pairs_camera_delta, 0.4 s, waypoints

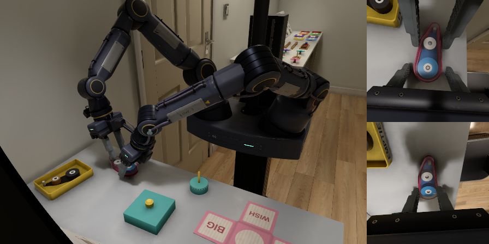R -220 98 867, 29 91 29, 53 -40 75, 36. L -175 148 861, -36 68 63, 54 -40 74, 76. Base. Camera 544, -3 -89 -46

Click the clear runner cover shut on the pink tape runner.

R: position x=-6 y=-34 z=-13 rotation rx=+0.0 ry=+0.0 rz=+0.1 | L: position x=+8 y=-47 z=-31 rotation rx=-0.1 ry=+0.1 rz=+0.0 | base forward=+0 left=+0 turn_left=+0.0
